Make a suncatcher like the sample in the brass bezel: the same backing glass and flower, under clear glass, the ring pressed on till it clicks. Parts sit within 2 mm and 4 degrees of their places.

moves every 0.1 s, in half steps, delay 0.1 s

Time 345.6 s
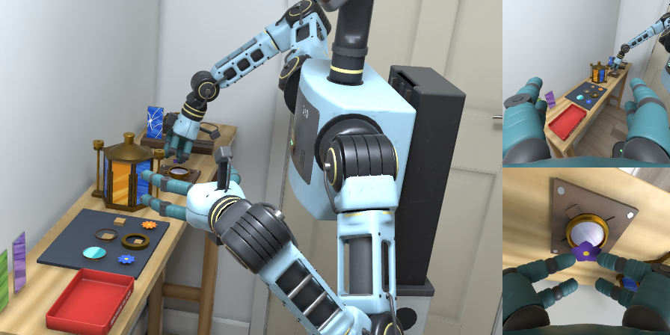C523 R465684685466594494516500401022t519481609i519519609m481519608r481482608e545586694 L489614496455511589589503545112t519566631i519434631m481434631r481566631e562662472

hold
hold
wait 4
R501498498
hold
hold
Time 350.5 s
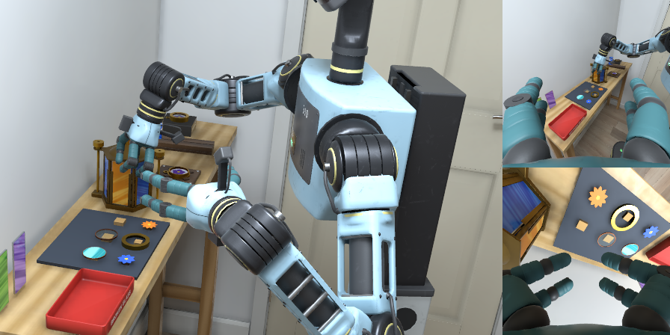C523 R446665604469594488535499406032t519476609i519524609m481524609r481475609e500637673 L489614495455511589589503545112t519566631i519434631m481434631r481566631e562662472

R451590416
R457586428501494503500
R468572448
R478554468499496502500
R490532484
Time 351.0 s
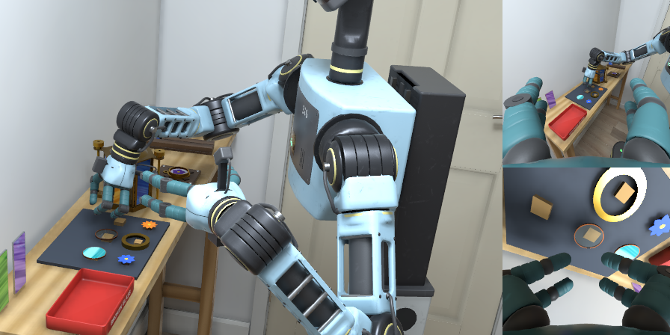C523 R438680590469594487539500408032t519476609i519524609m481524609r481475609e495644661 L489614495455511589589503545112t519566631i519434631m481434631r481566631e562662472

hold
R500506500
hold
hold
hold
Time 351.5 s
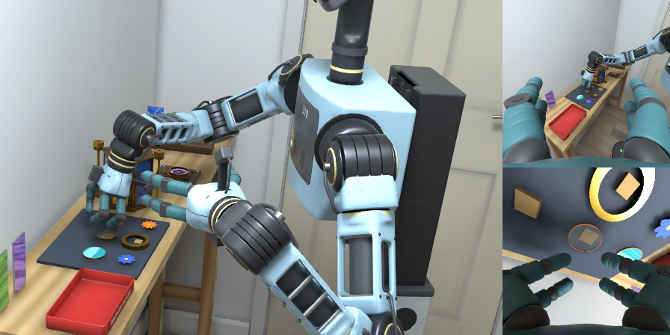C523 R437683589469594486540500408032t519476609i519524609m481524609r481475609e495645659 L489614495455511589589503545112t519566631i519434631m481434631r481566631e562662472

hold
hold
R503500505
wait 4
R499518497t500498502i500502502m500502502r500498502
R497536497
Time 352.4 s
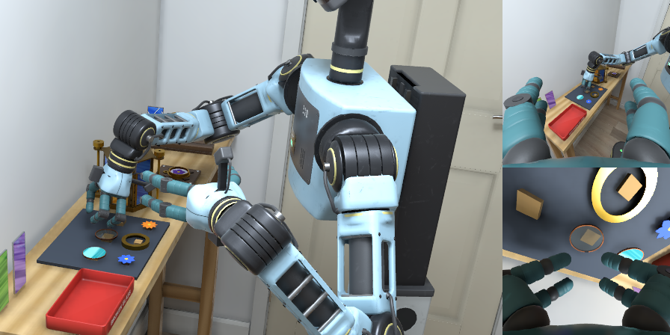C523 R437683589469594486540500408032t519476609i519524609m481524609r481475609e495645660 L489614495455511589589503545112t519566631i519434631m481434631r481566631e562662472

R497542497t500498501i500502501
R500536500
Rm500501500
R503510503
hold
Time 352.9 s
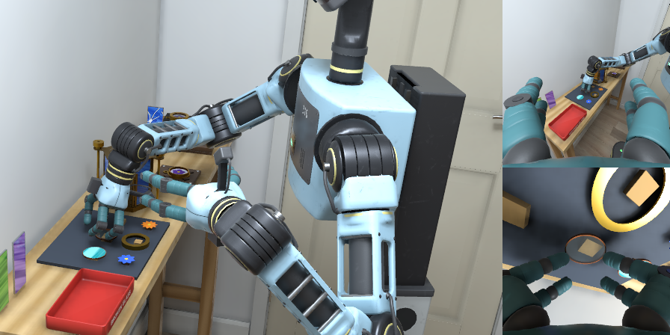C523 R436690588469594486540500408036t519474611i519527611m481526611r481474611e496647659 L489614495455511589589503545112t519566631i519434631m481434631r481566631e562662472

hold
hold
Rt500504498i500497498m500497498r500503498
hold
Rt500504499i500496499m500496499r500503499
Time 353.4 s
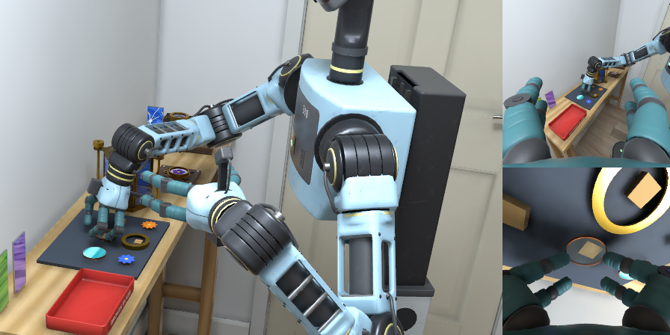C523 R436691589469594486540500408034t519475610i519526610m481525609r481475610e496647659 L489614495455511589589503545112t519566631i519434631m481434631r481566631e562662472

Rt500499500i500499500m500495500r500504500
Ri500499500r500505500
Rt500502499i500497499m500498499r500502499
Rt500505498i500494497m500497497r500504497
Rt500504498i500496498m500498498r500502498
R501494503t500503498m500500499r500500499
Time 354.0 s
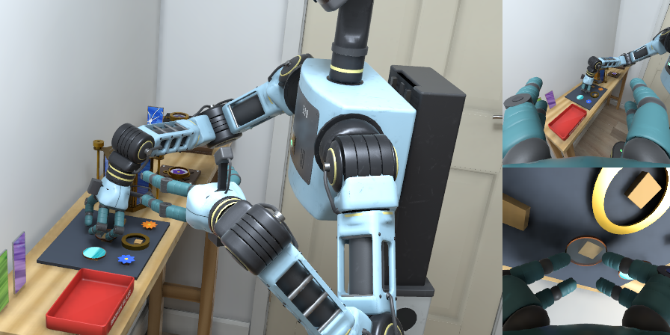C523 R436691589469594486540500408034t519475610i519525610m481519608r481481608e496647659 L489614495455511589589503545112t519566631i519434631m481434631r481566631e562662472

R505484506500502500500
R508464513499508502500
R517440526500514500500t500503499
R525420541500518500500r500501500
R533404556500522500500i500494498m500499500
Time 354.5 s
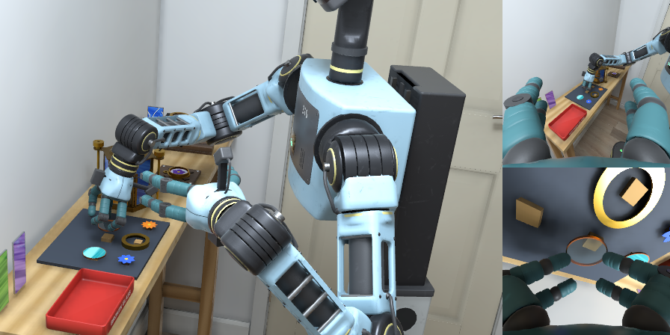C523 R437684591468594488535500406034t519475609i519526610m481520607r481480607e496646661 L489614495455511589590503545112t519566631i519434631m481434631r481566631e562662472

R537400568500524500500t500504498i500493497m500498499r500502499
R541398578500526500500i500493496m500497499r500502499
R543402585501526498500t500505498i500492496r500503499
R545408591501528498500m500498499
R545416598501528498500i500491496r500502499
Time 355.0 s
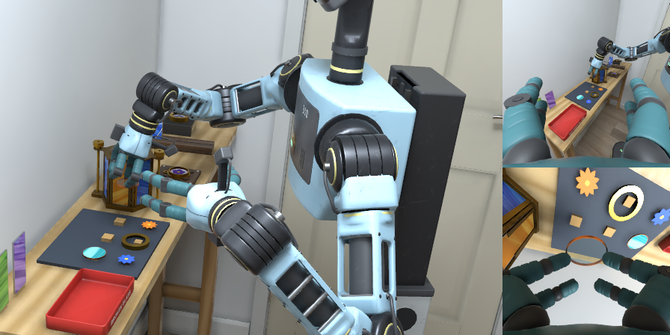C523 R445664606466594493518499402034t519475609i519526610m481517607r481483607e499639671 L489614495455511589590503544112t519566631i519434631m481434631r481566631e562662472

R545424604503528499500e548440574
R545436612503528499500
R544448621501530498500
R543464624501530498500
R540480619501528498500
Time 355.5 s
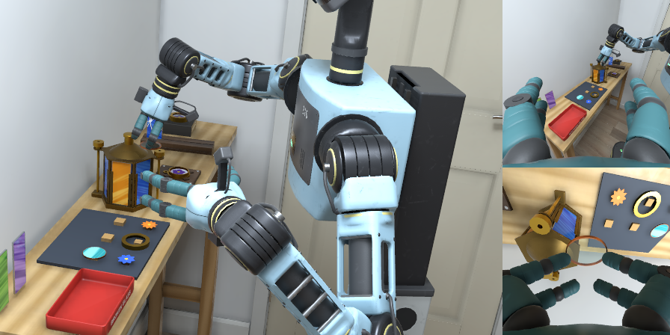C523 R454649631465594501495499400034t519475609i519526610m481516606r481484606e516620690 L489614495455511589590503544112t519566631i519434631m481434631r481566631e562662472

R540494615503526499500e641274540
R535510616503526499500e631290503
R533524623500530500500
R530542627498532499500
R527556623500532500500
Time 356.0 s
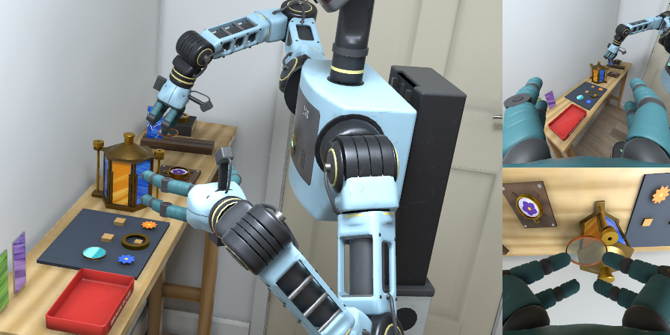C523 R461652656467594508476500403034t519475609i519525610m481516606r481484606e542583693 L490614495455511589589503545112t519566631i519434631m481434631r481566631e562662472

R523570616500532500500
R519580607502532501500
R517590600500532500500
R516594591503532499500
R512594577503530499500
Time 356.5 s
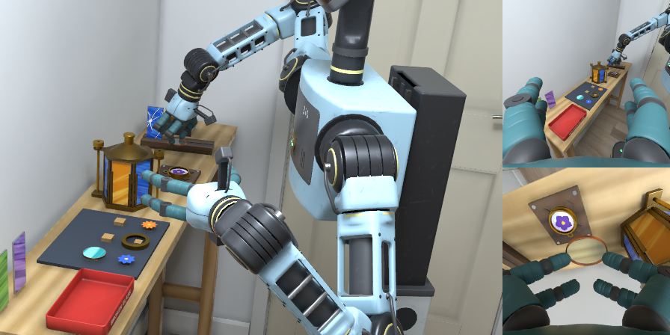C523 R465667677469594514456499410034t519475609i519525610m481516606r481484606e546578691 L489614495455511589589503545112t519566631i519434631m481434631r481566631e562662472

R510586562503526499500
R506570542502520501500
R504550526500514500500
R503528511
hold
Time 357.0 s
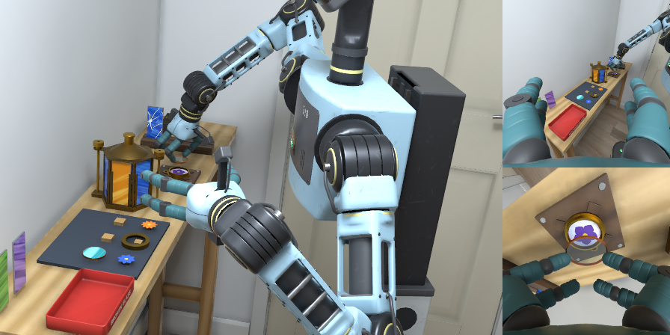C523 R466683688472594519442500418034t519475609i519525610m481516606r481484606e541584694 L489614496455511589589503545112t519566631i519434631m481434631r481566631e562662472

hold
R503500499
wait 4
R503498497
hold
hold
